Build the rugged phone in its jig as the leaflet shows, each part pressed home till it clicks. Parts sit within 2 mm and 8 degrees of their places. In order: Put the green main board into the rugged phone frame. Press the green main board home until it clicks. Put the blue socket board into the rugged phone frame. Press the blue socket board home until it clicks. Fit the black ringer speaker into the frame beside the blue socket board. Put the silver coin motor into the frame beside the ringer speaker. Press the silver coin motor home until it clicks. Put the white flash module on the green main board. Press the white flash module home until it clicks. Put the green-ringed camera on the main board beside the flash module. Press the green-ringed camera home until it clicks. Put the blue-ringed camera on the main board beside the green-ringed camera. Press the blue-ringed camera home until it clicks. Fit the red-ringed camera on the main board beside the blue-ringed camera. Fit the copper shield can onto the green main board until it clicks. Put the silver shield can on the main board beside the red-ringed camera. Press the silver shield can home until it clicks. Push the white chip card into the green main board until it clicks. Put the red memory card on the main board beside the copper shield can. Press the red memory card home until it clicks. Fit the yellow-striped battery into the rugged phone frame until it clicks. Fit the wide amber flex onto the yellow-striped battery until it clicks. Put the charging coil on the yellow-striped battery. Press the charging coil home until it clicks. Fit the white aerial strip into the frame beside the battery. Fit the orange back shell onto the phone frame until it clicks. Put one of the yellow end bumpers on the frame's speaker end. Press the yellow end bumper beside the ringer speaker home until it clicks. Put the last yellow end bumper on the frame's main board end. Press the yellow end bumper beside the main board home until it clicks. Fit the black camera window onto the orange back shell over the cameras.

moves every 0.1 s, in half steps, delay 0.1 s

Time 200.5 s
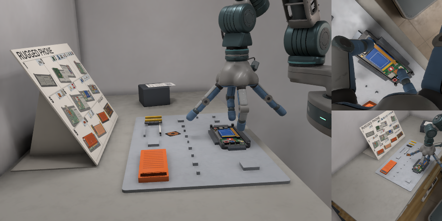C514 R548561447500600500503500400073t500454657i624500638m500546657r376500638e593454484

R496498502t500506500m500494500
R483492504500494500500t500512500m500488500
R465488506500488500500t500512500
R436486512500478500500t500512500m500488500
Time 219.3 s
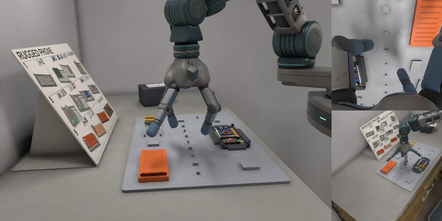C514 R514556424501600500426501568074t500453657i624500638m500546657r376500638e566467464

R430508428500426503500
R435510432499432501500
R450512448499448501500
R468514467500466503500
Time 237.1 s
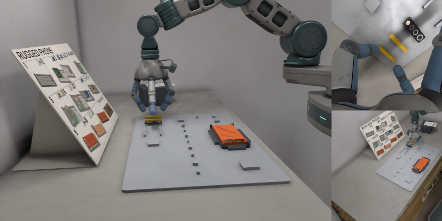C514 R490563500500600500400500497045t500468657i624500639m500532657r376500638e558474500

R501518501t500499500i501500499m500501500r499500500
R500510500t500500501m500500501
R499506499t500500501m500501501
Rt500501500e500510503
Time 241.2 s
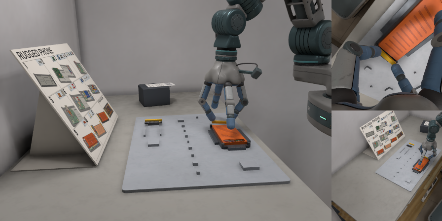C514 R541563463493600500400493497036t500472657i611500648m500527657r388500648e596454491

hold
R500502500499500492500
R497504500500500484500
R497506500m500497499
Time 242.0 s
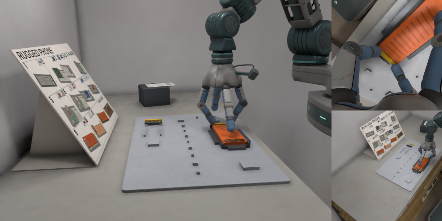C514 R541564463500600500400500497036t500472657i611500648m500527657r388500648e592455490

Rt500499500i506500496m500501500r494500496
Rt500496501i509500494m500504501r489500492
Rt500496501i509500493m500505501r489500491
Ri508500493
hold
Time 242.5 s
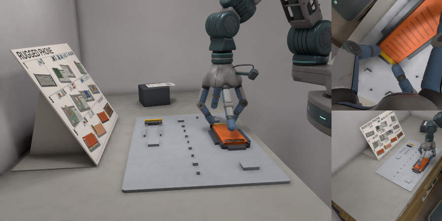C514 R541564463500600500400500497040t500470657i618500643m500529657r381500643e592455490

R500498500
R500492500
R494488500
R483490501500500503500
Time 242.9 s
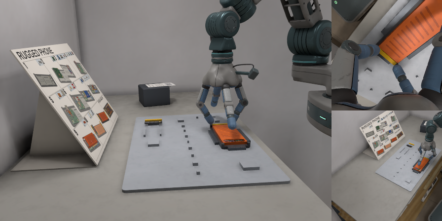C514 R541564463500600500400500497044t500468658i624500638m500532657r376500638e592455490

R473494500500500506500
R470498498500500506500
R474502499499500504500
R482504500499500504500
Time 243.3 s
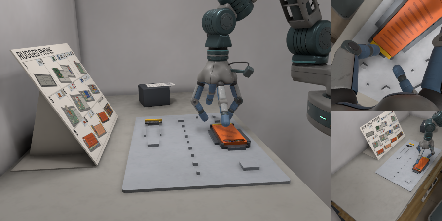C514 R536562463497600500400497497044t500468658i624500638m500532657r376500638e591455490

R490506499
R497508500
R500508500
R500508500
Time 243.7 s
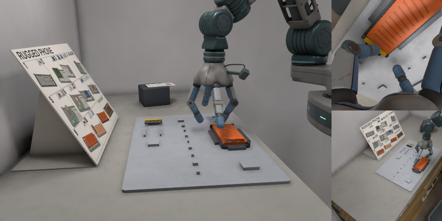C514 R534563463495600500400495497044t500468658i624500638m500532657r376500638e589456489

R500508500
R500510500t500499500
R500514500
R500516500t500498501
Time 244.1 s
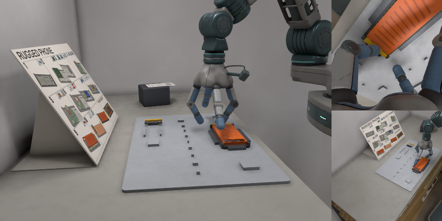C514 R534564463495600500400495497043t500469657i624500638m500532657r376500638e589456489

R497516500
Rt500497502
Rt500496502
hold
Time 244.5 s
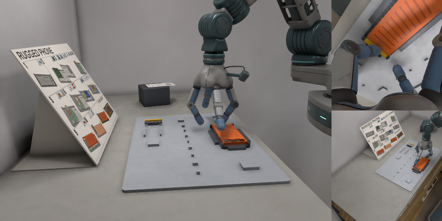C514 R534565463496600500400496497043t500470656i624500638m500532657r376500638e588457489

hold
R500502500t500498501m500497499
R500492500t500502500i498500502m500492498r502500502
R500486500t500506498i494500505m500488496r506500505
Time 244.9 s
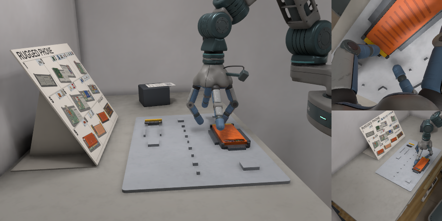C514 R534564463496600500400496497044t500469657i624500638m500531657r376500638e588456489

R499484501t500507498i493500506m500489496r507500506
R488486508t500499501i502500498m500505501r498500498
R471484517t500496502m500509503
R447482533501500499500
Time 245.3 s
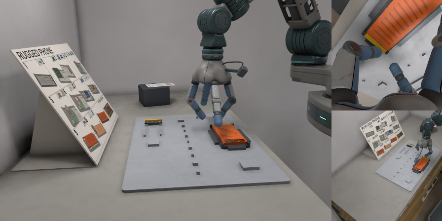C514 R532561464495600500400495497033t500472656i620500641m500524655r380500641e589456490

R428484546500500497500
R415490553500500497500e451530516
R414494555500500497500
R413498556
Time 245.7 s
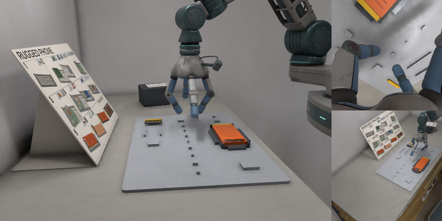C514 R516558474497600500400497497042t500470657i624500638m500530657r376500638e581459492

R410502554501500499500
R413506554501500499500
R421510550501500499500
R440514538
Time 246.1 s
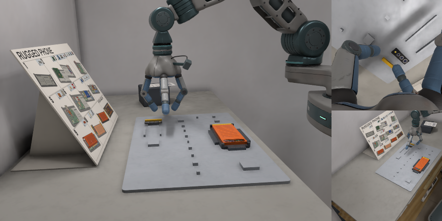C514 R498559486500600500400500496042t500470657i624500638m500530657r376500638e567467495

R460516524500500500500
R482510511
hold
hold
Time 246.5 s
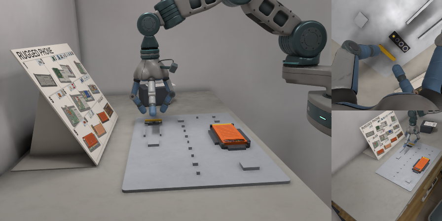C514 R490561491500600500400500496042t500470657i624500638m500530657r376500638e558473496

hold
R500514500500502500500
R500526500
R500526500
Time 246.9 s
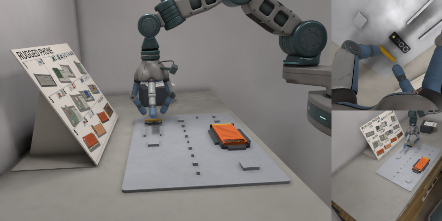C514 R491563490500600500400500497042t500470657i624500638m500530657r376500638e558473496

R500518500
R500510500
R500506500
hold
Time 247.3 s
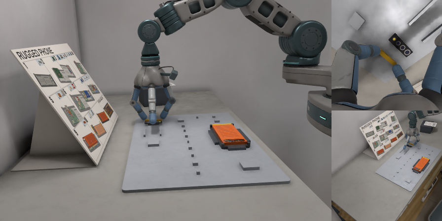C514 R490566490500600500400500497042t500470657i624500638m500530657r376500638e557475496

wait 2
Rt500501499m500498499
Rt500503499i495500504m500496499r504500504
Rt500501500i500500501m500498500r500500501
Rt500502500i497500503m500497499r504500503
Ri495500504m500497499
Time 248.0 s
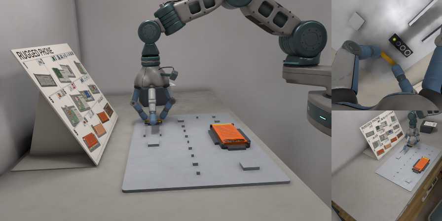C514 R490567490500600500400500497037t500472656i622500640m500528657r378500640e557475496

Rt500499500i501500499m500499500r498500498
Rt500501500i500500499m500497500r500500501
Ri497500502r504500503
Ri494500505r507500505
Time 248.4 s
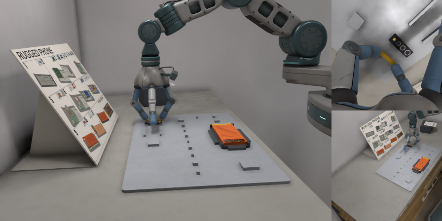C514 R490567490500600500400500497036t500472657i621500641m500526656r378500640e557475496

Ri496500503m500498499r505500504
Ri496500503r505500504
Ri496500503
Ri496500503
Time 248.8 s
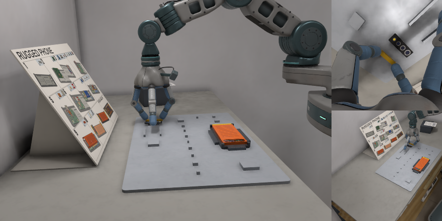C514 R490567490500600500400500497036t500472657i615500645m500526657r385500645e557475496

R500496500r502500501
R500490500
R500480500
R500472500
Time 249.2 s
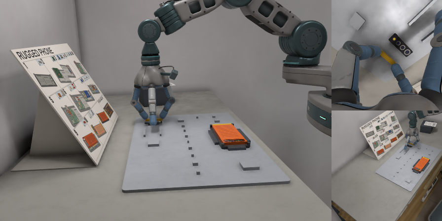C514 R490566490500600500400500497036t500472657i612500648m500526657r388500648e558474496

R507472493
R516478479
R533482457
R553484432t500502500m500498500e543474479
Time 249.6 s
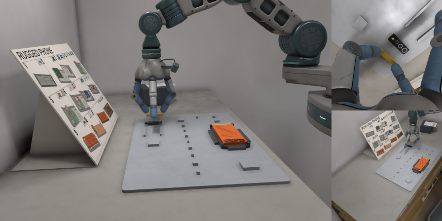C514 R491561489500600500400500497035t500472657i612500648m500526656r388500648e560471495

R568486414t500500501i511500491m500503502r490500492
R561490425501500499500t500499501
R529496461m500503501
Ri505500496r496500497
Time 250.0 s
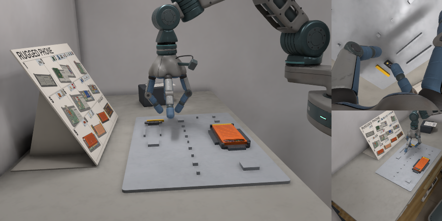C514 R504557473499600500400499497034t500473658i619500642m500526657r382500643e569465490

Rr498500498
R501498501500500500500t500497500m500503500r498500499
R502494507r498500498
R501494514
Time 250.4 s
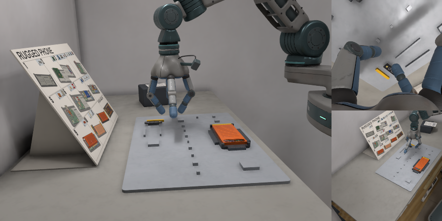C514 R505557472500600500400500497036t500472658i624500638m500528657r378500640e569465489

R498500517
R498506514
hold
R500502503
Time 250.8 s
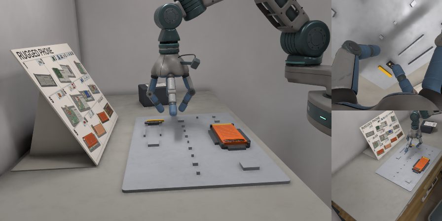C514 R505557475500600501400500497042t500470658i624500638m500530658r376500638e570465491

hold
hold
R489498512
R477496525
R456504547499502499500
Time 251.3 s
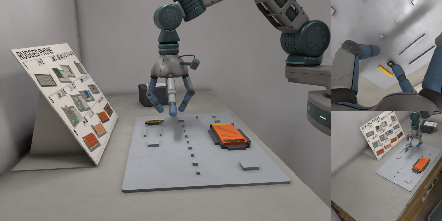C514 R504557476500600501400500497042t500470658i624500638m500530658r376500638e569465491

R443514559
R449520554500502500500
R467520535500502503500
R485512516
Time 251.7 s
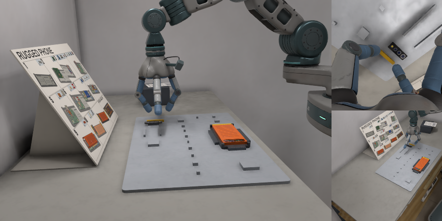C514 R494560487501600500400501498042t500470658i624500638m500530658r376500638e561470495

R496504504
hold
hold
R500514500
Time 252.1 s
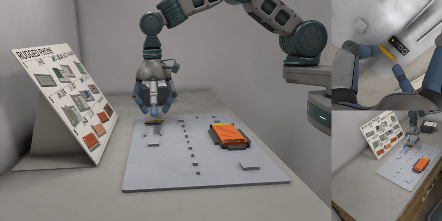C514 R492561489500600500400500499042t500470658i624500638m500530658r376500638e560472496

R500528500
R500528500
R500518500
R500510500
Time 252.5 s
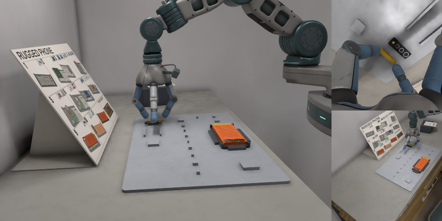C514 R492565489500600500400500499042t500470658i624500638m500530658r376500638e559473495

hold
R500502500
hold
hold
Rt500503499m500496499
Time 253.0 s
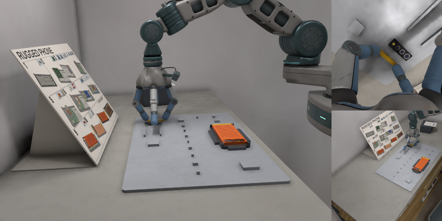C514 R492567489500600500400500499042t500470658i624500638m500530658r376500638e559474495

Ri495500504m500495498r503500503
R500502500t500503499i493500506r505500504
Rt500502499m500497499r505500505
Ri494500505r505500504
Ri494500505r506500504
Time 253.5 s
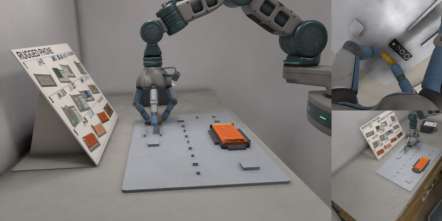C514 R492567489500600500400500499036t500472657i618500643m500527656r380500642e558474495

R500500500r504500503
Rr505500503
Ri500500499r504500503
R500496500i502500498
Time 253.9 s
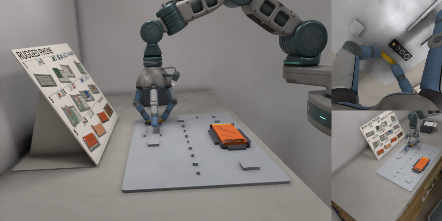C514 R492567489500600500400500499036t500472656i613500647m500527657r385500646e558474495

R500490500i501500499
R500480500i498500501
R500470500
R507470493
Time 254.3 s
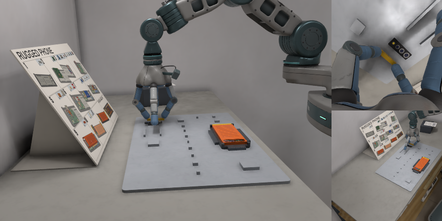C514 R492565489500600500400500499036t500472656i614500646m500527657r389500648e559473495

R516478479
R531482458
R551484433e538476478
R564484415e544474472
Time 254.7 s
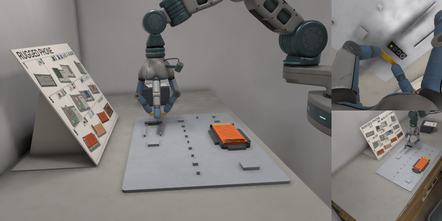C514 R496560484500600500400500499036t500472656i611500648m500527657r389500648e563469494

R571488411e543472469
R571492408500498497500e543472469
R571496408e541476469
R571498408e538480469
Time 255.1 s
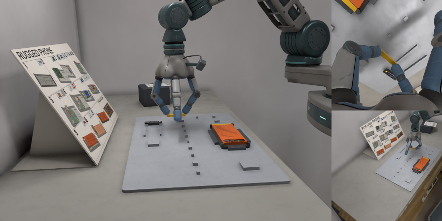C514 R510557466500600500400500499036t500472656i611500648m500527657r389500648e573463487

R571500408
R571502408
R571504408500498500500
R570506409
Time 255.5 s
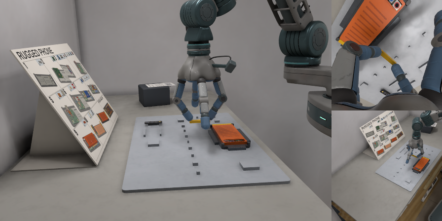C514 R525557446500600500400500498036t500472656i611500648m500527657r389500648e580459480

R570510412499498499500
R558514426
R541514448
R524512470
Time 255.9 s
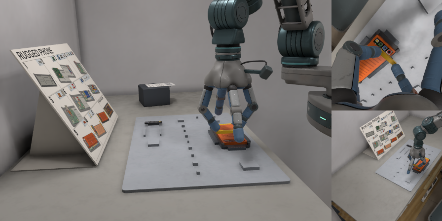C514 R540559427500600500400500497036t500472656i611500648m500527657r389500648e584458472

hold
hold
hold
hold
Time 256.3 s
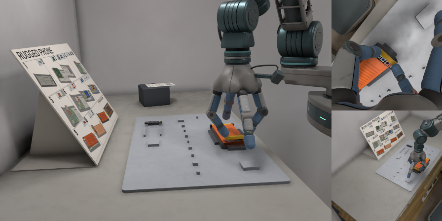C514 R543561423500600500400500497036t500472656i611500648m500527657r389500648e584458470

R500506500501498508500
R500512500500498516500
R501512499
R500510500
